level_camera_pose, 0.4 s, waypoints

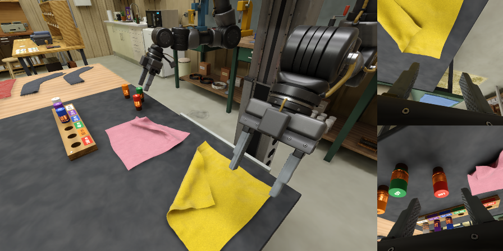R -202 279 713, -45 85 -25, 49 0 -87, 66. L 108 242 195, -36 87 -34, 68 0 -73, 66. Base. Camera 1189, -1 57 82, 100 2 0
R449570428455585475549500413066 L527561299464587466568500427066 B500500500

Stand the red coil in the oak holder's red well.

R449570428455586475549500413066 L527561298464587466568500427066 B501500501
